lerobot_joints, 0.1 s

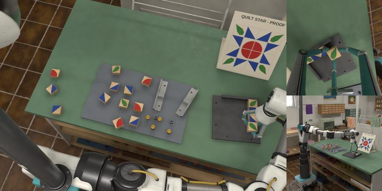R joints 65 86 -63 73 -92 88 37, 449 -644 73, 0 -1 -100, -63 78 -1, 40, tips 0 -28 199, 21 11 199, -25 14 199. Torso joints 326. Base. Camera -72 -283 1333, 39 10 -91, 25 -97 0
{"j1.pos": 64.8, "j2.pos": 85.9, "j3.pos": -62.8, "j4.pos": 72.6, "j5.pos": -92.3, "j6.pos": 88.0, "j7.pos": 37.3, "grip.pos": 23, "thumb_x.pos": 0.0, "thumb_y.pos": -28.0, "thumb_z.pos": 198.8, "index_x.pos": 20.7, "index_y.pos": 11.1, "index_z.pos": 198.7, "middle_x.pos": -24.6, "middle_y.pos": 13.7, "middle_z.pos": 198.9, "t1.pos": 325.6, "forward.pos": 0.0, "left.pos": 0.0, "turn_left.pos": 0.0}

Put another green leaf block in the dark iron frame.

{"j1.pos": 64.4, "j2.pos": 85.8, "j3.pos": -63.0, "j4.pos": 72.4, "j5.pos": -91.9, "j6.pos": 87.3, "j7.pos": 36.9, "grip.pos": 14, "thumb_x.pos": 0.0, "thumb_y.pos": -19.8, "thumb_z.pos": 197.1, "index_x.pos": 19.5, "index_y.pos": 9.7, "index_z.pos": 198.2, "middle_x.pos": -17.3, "middle_y.pos": 5.8, "middle_z.pos": 196.8, "t1.pos": 325.6, "forward.pos": 0.0, "left.pos": 0.0, "turn_left.pos": 0.0}
